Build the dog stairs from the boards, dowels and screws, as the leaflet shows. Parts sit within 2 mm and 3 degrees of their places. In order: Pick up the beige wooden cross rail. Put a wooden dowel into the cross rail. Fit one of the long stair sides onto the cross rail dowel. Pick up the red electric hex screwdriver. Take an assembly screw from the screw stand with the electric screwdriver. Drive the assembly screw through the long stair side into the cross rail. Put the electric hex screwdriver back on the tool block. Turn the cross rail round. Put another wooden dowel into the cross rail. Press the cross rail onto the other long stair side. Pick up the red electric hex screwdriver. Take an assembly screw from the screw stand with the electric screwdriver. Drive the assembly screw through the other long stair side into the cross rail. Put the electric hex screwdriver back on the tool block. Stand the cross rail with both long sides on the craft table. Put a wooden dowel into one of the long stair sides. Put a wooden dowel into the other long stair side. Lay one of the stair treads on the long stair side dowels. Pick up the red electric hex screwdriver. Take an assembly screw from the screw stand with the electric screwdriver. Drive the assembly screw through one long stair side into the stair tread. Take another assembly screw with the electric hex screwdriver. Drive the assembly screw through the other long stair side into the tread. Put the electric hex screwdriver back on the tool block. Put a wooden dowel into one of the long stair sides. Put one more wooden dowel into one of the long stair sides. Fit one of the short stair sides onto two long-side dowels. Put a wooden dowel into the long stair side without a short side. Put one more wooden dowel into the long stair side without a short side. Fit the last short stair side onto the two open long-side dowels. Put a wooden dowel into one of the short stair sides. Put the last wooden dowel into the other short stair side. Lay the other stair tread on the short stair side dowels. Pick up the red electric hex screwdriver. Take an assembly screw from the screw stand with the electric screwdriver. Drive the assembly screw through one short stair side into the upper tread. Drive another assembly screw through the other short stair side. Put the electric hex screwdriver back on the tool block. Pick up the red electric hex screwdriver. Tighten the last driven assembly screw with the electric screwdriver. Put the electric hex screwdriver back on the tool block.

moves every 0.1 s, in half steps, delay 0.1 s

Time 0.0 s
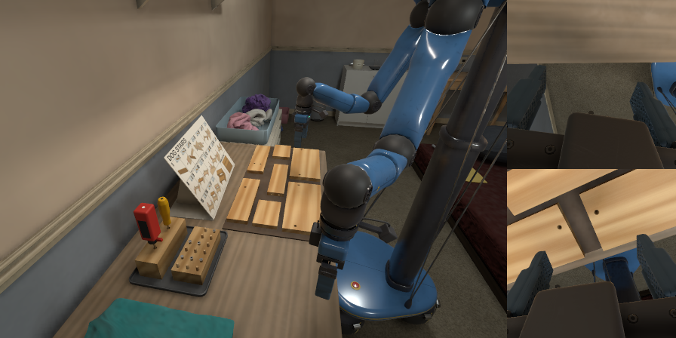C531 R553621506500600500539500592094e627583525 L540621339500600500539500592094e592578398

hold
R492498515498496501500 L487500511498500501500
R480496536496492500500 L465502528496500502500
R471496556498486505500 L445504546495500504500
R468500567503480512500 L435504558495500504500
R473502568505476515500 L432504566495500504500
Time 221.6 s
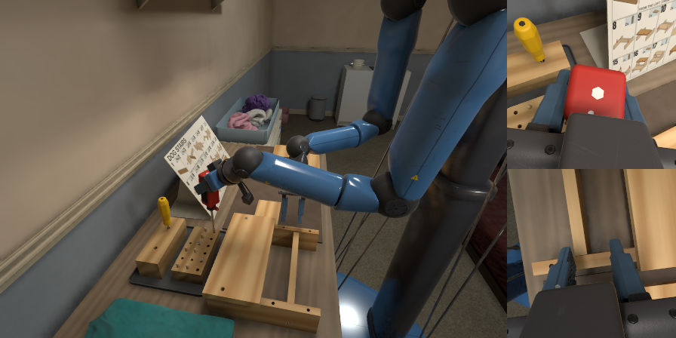C531 R531640401491585449402500519040e609581463 L463611411442564550566501575046e574581358

L501464502
L500464500
L500464500
L500464500
L500466500
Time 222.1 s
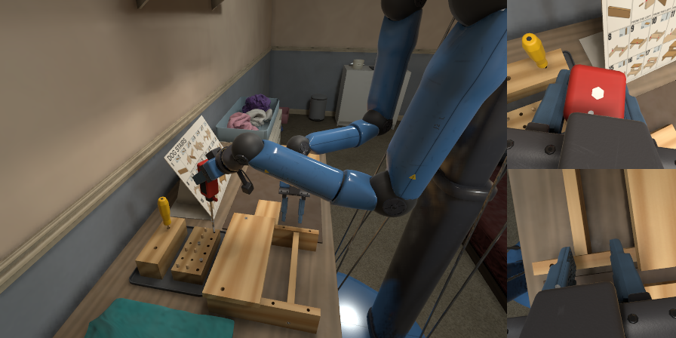C531 R531640401490585449402500519040e609581463 L464603411442564550566501575046e573581359

L502478499
hold
hold
hold
L502480486
L503464465501500497500
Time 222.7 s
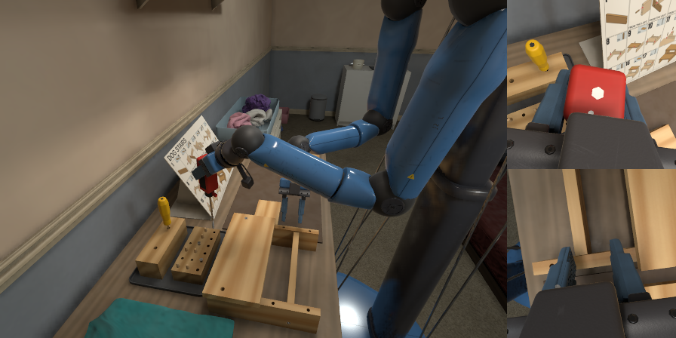C531 R531640401490585449402500519040e609581463 L464599411442564550566501575046e572581359

L505462436501502497500
L506468411
L510472400500504500500
L512472399500504500500
L516474399
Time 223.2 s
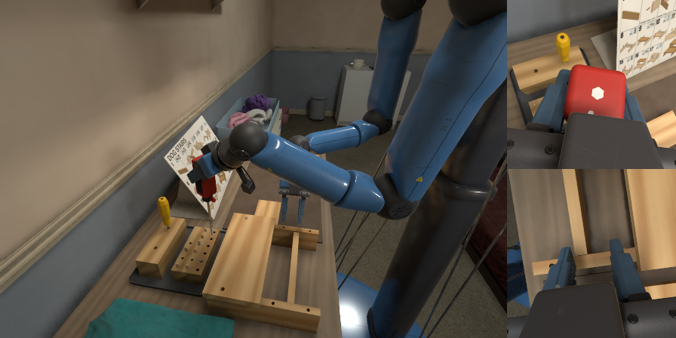C531 R531640401490585449402500519040e609581463 L465590390444564552568499574046e573581356

L520478399501502502500
L526482401501504502500
L533486402
L539490406498502501500
L541496414
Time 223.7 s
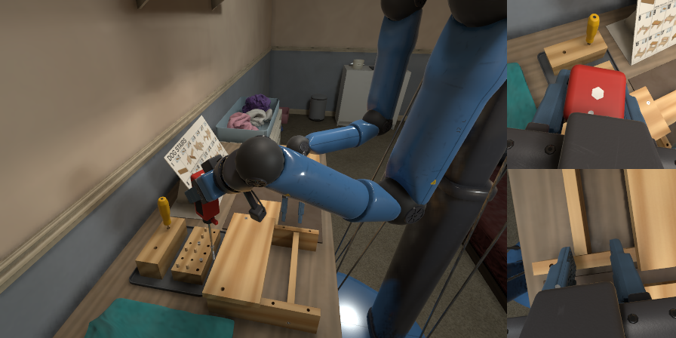C531 R531640401491585449402500519040e609581463 L472585362445564554569499572046e575581352

L531512439
L518528467
L507522488
hold
L501500502
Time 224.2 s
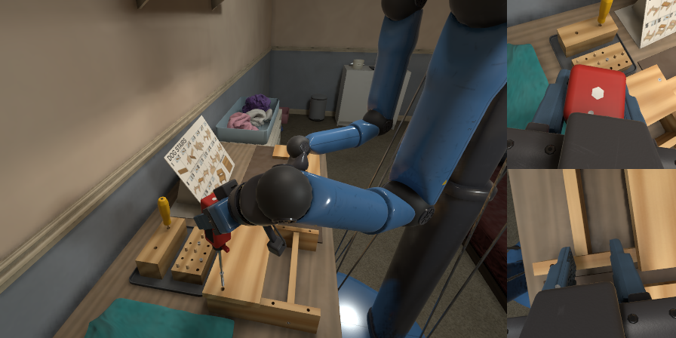C531 R531640401490585449402500519040e609581463 L478589351445564554570500572046e577581352

hold
R502502499 L502500499
R500516500500502500500 L498508501
R498532501 L497516504
R498534501 L497518504
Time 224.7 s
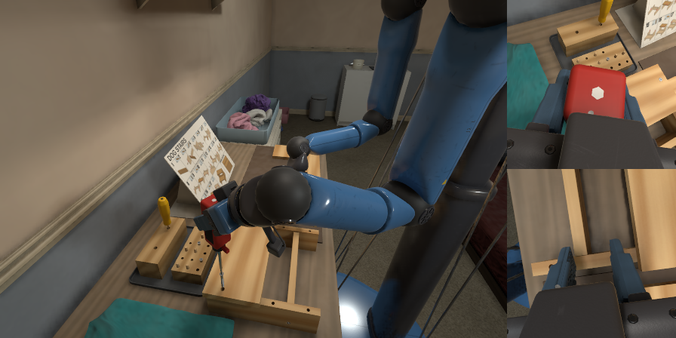C531 R531642401490585449402500519040e609581463 L478590351445564554570500572046e577581352

R501528502 L498518501
R501524502499502503500 L500516500
R500520500 L502516499
R503516501 L502516499
L500516500
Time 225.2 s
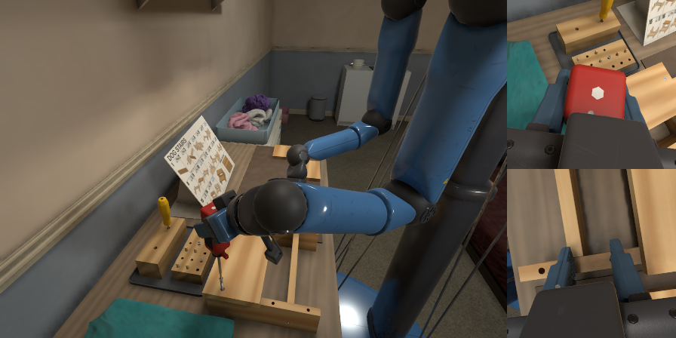C531 R530648401489585448402500520040e608581463 L477595352445564554570500572046e579581353

L497516499
L497514499
L500512500
hold
hold
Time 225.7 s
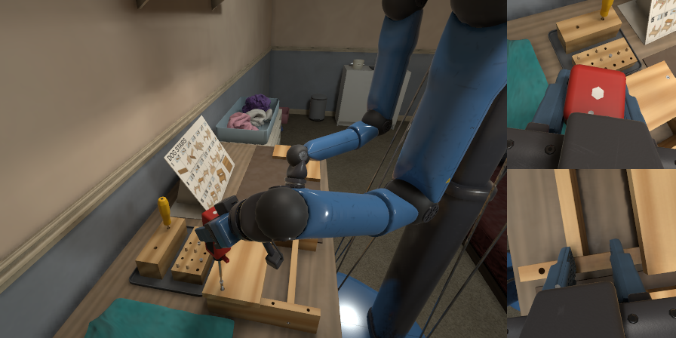C531 R530648401489584447402500521040e608581463 L478597352444563554570501572046e579581354

hold
hold
L498510501
hold
L498510501
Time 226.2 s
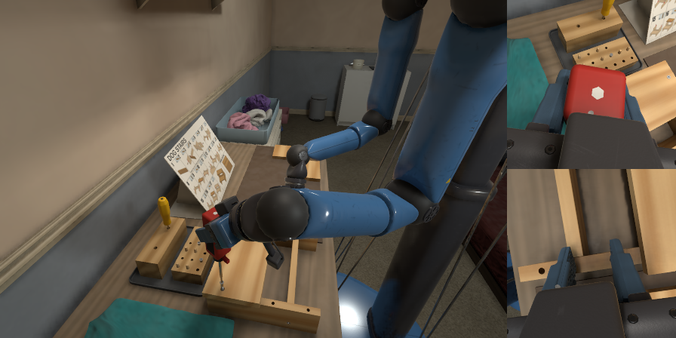C531 R530648401489584448402500521040e608581463 L478598351444564553569501572046e580581354

L498514501
L498520501
L498520501
L498522501
hold
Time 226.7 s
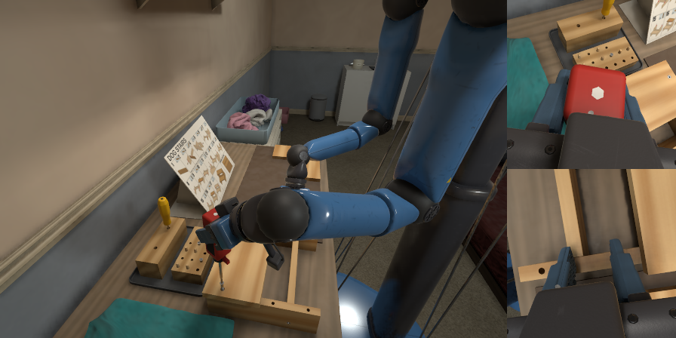C531 R530648401489584447402500521040e608581463 L478598351444563553569501572046e580581354

L496522502
L496522502
L499522503
L499522503
L496522502
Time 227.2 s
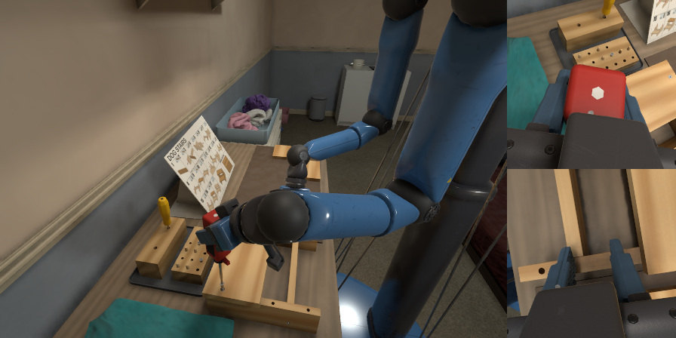C531 R530648401489584447402500521040e608581463 L478599351443563553569501573046e580581354

L496522502
L496522502
L499522503
L499522503
L499522503
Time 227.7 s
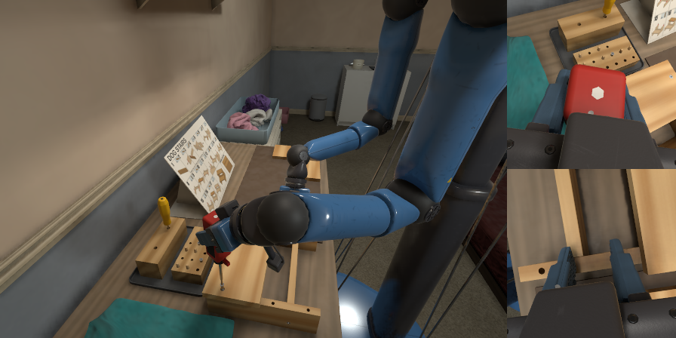C531 R530648401489584447402500521040e608581463 L478600351443563553568501573046e580581354

L496522502
L496524502
hold
L499524503
hold
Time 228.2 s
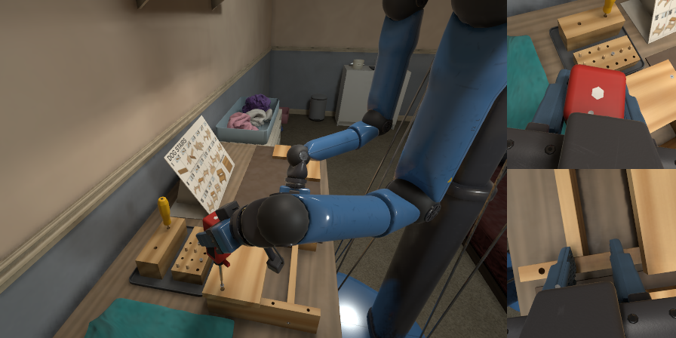C531 R530648401488584447402500521040e608581463 L478601351443563552568501573046e581581354

L497524504
L497524504
hold
L497524504
L496524502
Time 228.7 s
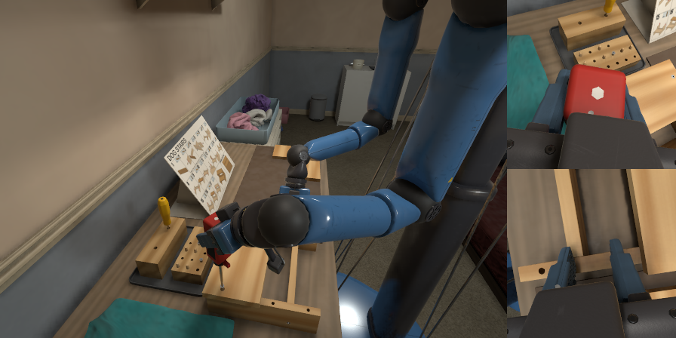C531 R530648401488584447402500521040e608581463 L478601351443563552568501573046e581581354

L499524503
L499524503
L497526504
hold
R502516499504498498500 L497526504
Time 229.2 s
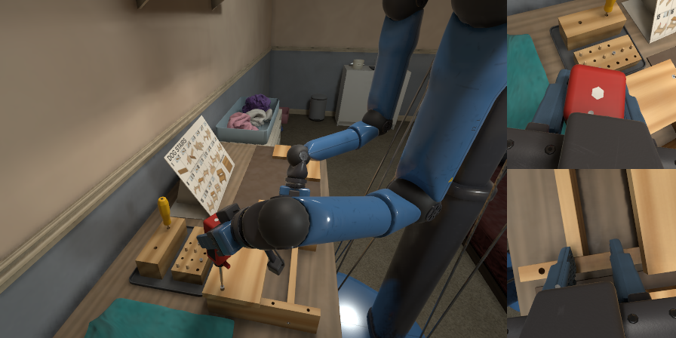C531 R530648401488584447402500521040e608581463 L478602351443563552568501574046e581581354

hold
L499526503
L499526503
L497526504
L497528504
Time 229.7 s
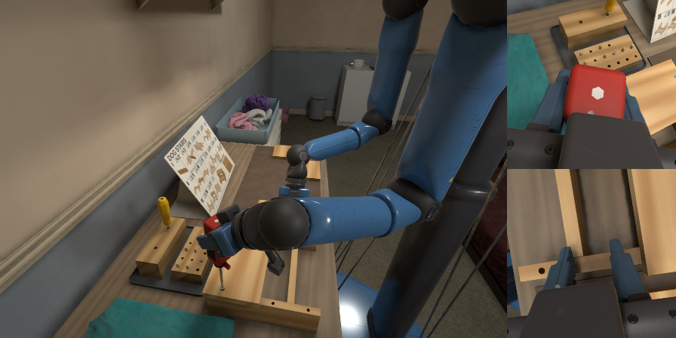C531 R530648401489585448402500520040e608581463 L478603351442563552567501574046e581581354

hold
L497528504
L497528504
L497528504
L497528504
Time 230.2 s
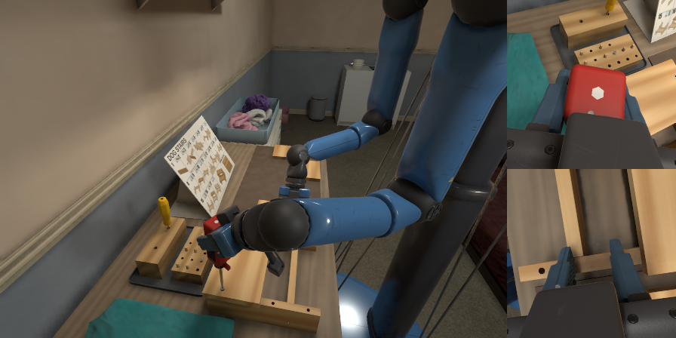C531 R530648401489585448402500520040e608581463 L478603351442563552567501574046e581581355

L499528503
L499530503
L497530504
L497530504
hold
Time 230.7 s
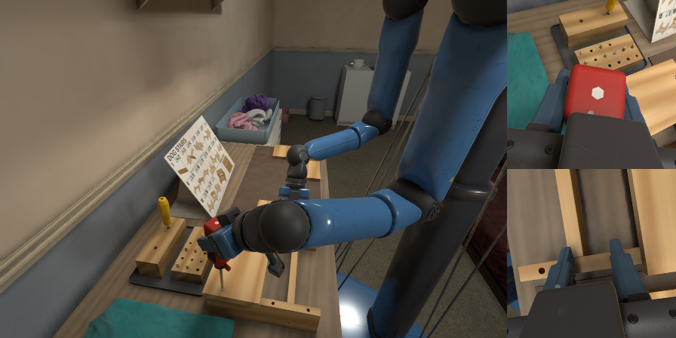C531 R530648401489585448402500520040e608581463 L478604351442563552567501574046e582581355

hold
hold
hold
hold
hold
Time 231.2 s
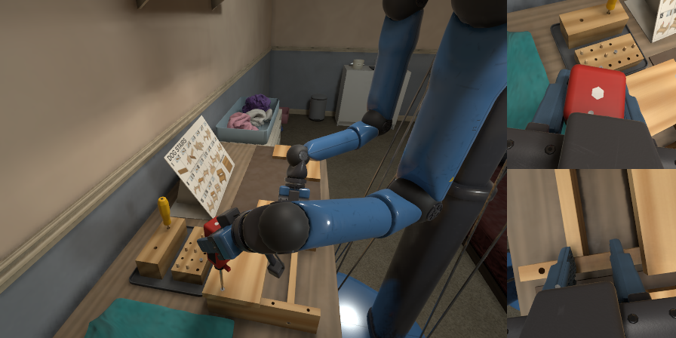C531 R530648401489585448402500520040e608581463 L478605351442563552567500574046e582581355

hold
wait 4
L500526504
L500528504
hold
hold
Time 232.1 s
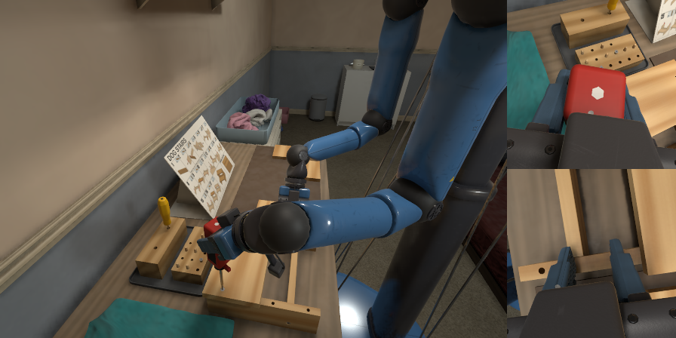C531 R530648401489585448402500520040e608581463 L478605351442563551566501575046e582581355

L498508505
L498492505
L498488505
R503516501
L504490503
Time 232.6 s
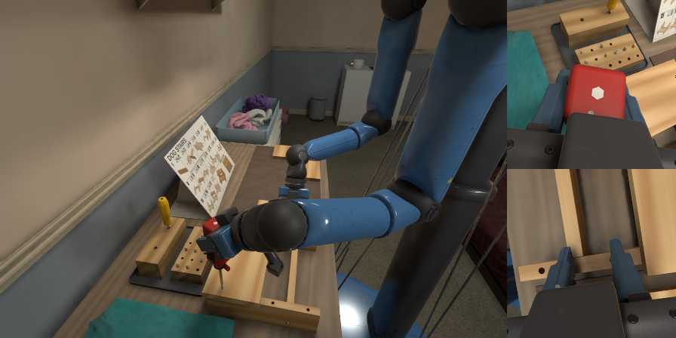C531 R530648401490585448402501520040e608581463 L477604351442564551567500575046e582582355

hold
hold
L502498499
R502508499 L502488499
R502490499 L502460499
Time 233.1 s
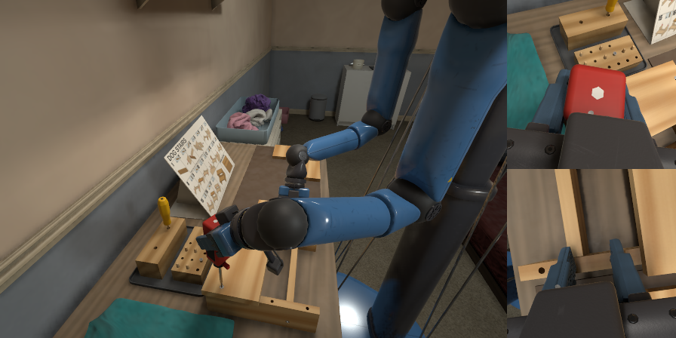C531 R530648402490585448402501520040e608581463 L477603352442563552567500575046e582581355

R502472499 L490444507497506499500
R502460499 L460454523497496499500
R503464501 L435482540499482498500
R501482502 L421502549499476498500
R498496501 L416512551499474498500
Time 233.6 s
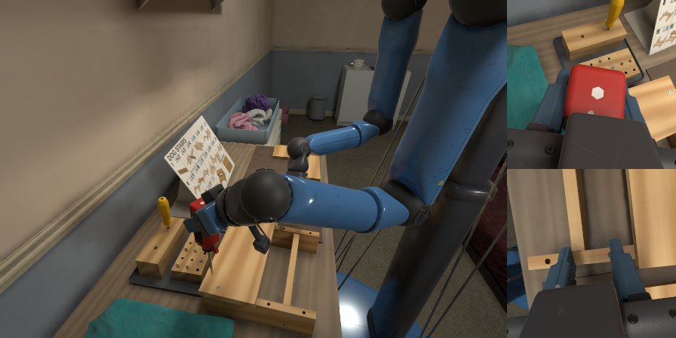C531 R531640401489585449402500520040e610581463 L467594358440565547562500578046e573581353

L416514551500474500500
L418514551500474500500
L418514551500474500500
L420514551499474503500
L421514553499472503500
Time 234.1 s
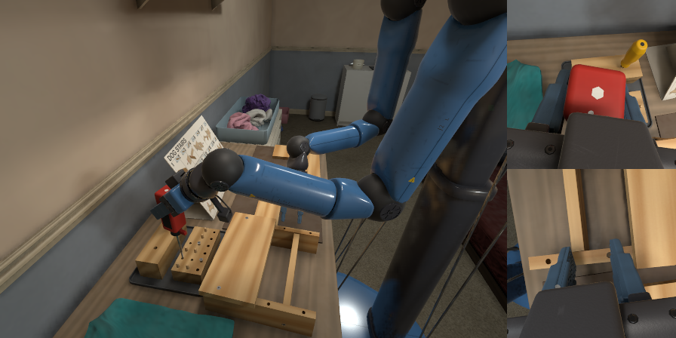C531 R530640401490585449402500520040e609581463 L445598371432566534545500590046e563579355

L421514553501472502500
L420514551501474502500
L433518545501478502500
L457526530501484502500
L480530514501490502500
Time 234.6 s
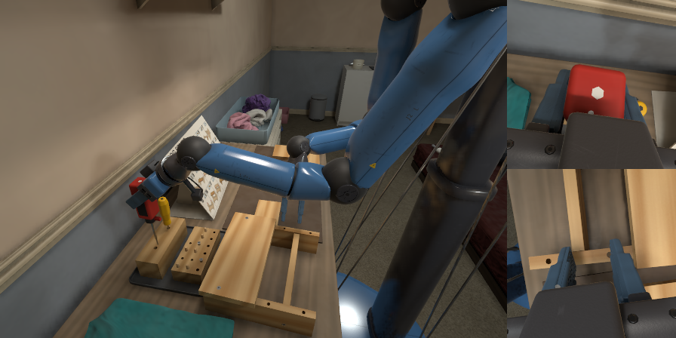C531 R530640402490585449402500520040e609581463 L424603385425564517522500597046e546573362

L495516504
hold
L504498498
hold
hold
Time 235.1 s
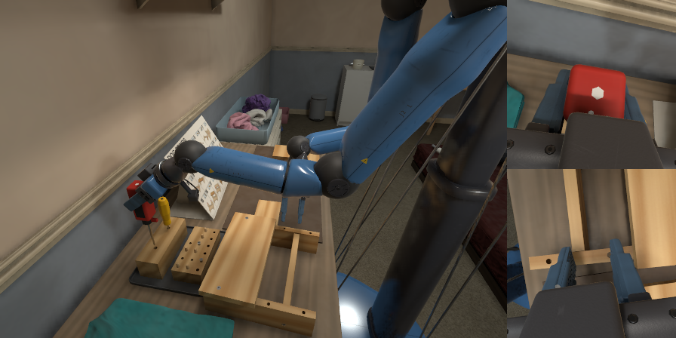C531 R530640401490585449402500520040e609581463 L421607387424564514518500598046e544572363

L501508497
L501516497
L501518497
L502516499
L503518501
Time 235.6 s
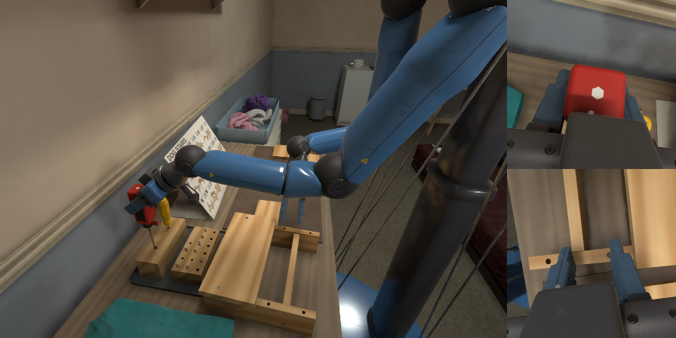C531 R530640402490585449402500520040e609581463 L421610386424564514518500598046e544572363

L503518501
hold
L502500499
hold
hold
L503506501
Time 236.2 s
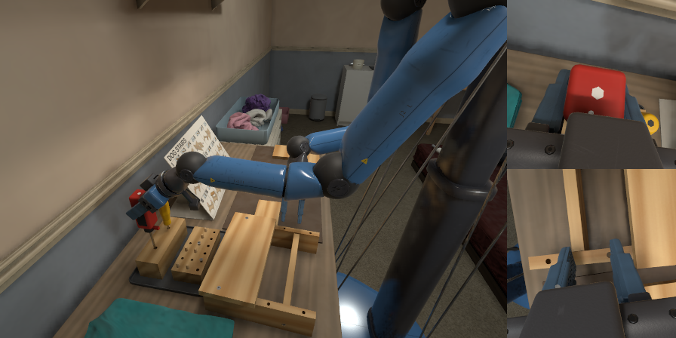C531 R530640402490585449402500520040e609581463 L421614386424564514518500598046e544572363

L503514501
L503520501
L502524499
L502530499
L502532499
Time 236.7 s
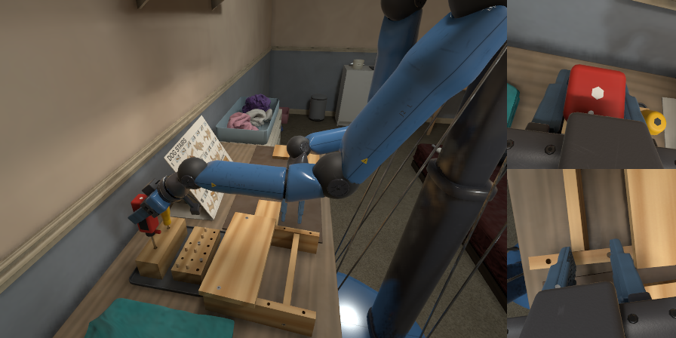C531 R530640402490585449402500520040e609581463 L421618386424564514518500598046e544572363

L502528499
L500520500
L501510502
L503502501
hold
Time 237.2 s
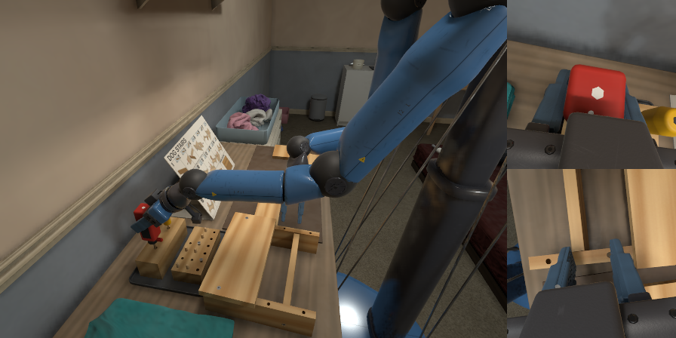C531 R530640402490585449402500520040e609581463 L421626386424564514518500598046e543571363

hold
L500498500500500500534
hold
hold
hold
hold
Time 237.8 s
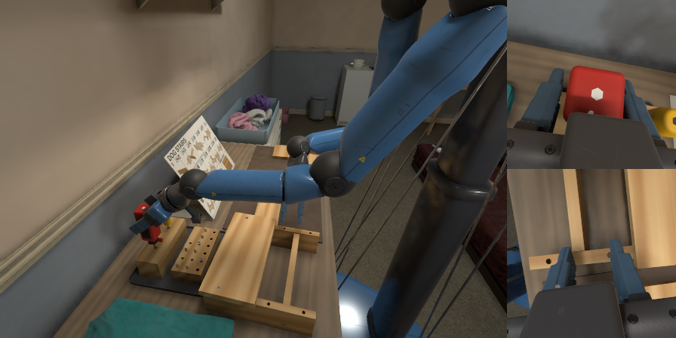C531 R530640402490585449402500520040e609581463 L421625386424564514518500598066e542571363

hold
L502500499
hold
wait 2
R498498528505504502500 L522480496
R494498556511508504500 L545462492
